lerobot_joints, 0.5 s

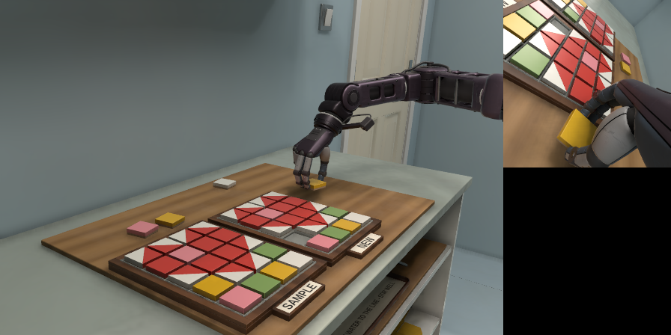R joints 91 80 -97 113 94 -48 -11, 449 -269 56, 0 -1 -100, 74 67 -1, 35, tips 13 13 104, 20 61 106, 6 61 105, -8 34 53, -17 33 47. Torso joints 571. Base. Camera 581 711 360, 0 -96 -27, -100 -1 4
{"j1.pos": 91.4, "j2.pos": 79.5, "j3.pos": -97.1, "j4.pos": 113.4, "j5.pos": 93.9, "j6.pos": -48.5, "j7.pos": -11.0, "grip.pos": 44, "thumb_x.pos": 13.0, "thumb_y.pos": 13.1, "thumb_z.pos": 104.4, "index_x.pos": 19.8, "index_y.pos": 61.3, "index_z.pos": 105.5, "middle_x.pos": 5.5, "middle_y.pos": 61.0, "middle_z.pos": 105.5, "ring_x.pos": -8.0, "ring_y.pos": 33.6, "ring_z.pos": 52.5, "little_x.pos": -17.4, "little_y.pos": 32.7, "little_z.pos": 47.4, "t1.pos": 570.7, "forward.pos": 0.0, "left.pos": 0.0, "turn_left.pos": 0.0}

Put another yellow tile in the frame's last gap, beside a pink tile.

{"j1.pos": 91.7, "j2.pos": 61.4, "j3.pos": -95.0, "j4.pos": 113.9, "j5.pos": 85.9, "j6.pos": -53.1, "j7.pos": 5.4, "grip.pos": 26, "thumb_x.pos": 13.8, "thumb_y.pos": 25.5, "thumb_z.pos": 102.6, "index_x.pos": 19.1, "index_y.pos": 55.1, "index_z.pos": 104.4, "middle_x.pos": 5.3, "middle_y.pos": 54.0, "middle_z.pos": 103.5, "ring_x.pos": -8.0, "ring_y.pos": 33.6, "ring_z.pos": 49.6, "little_x.pos": -17.3, "little_y.pos": 33.4, "little_z.pos": 43.9, "t1.pos": 570.7, "forward.pos": 0.0, "left.pos": 0.3, "turn_left.pos": 0.0}
